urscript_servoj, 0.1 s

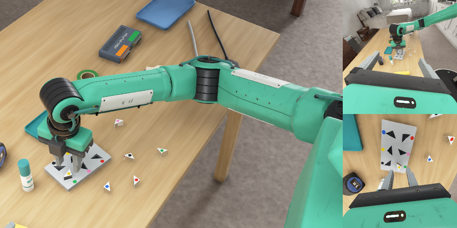R joints 64 29 -61 90 -114 104 143, 636 -152 847, 0 0 -100, -100 2 0, 35. L joints 53 36 -26 94 115 -78 117, 618 147 1089, 0 -96 -29, -95 9 -28, 110. Torso joints 565. Camera 230 468 1791, 19 -66 -72, -93 -35 8
servoj([1.1155, 0.5019, -1.0730, 1.5696, -1.9864, 1.8160, 2.5019]) # right
rq_move(175) # right
servoj([0.9206, 0.6352, -0.4512, 1.6476, 2.0061, -1.3649, 2.0382]) # left
rq_move(0) # left
set_torso([0.565])

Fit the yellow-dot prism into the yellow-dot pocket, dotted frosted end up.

servoj([1.1106, 0.5005, -1.0761, 1.5651, -1.9911, 1.8086, 2.4990]) # right
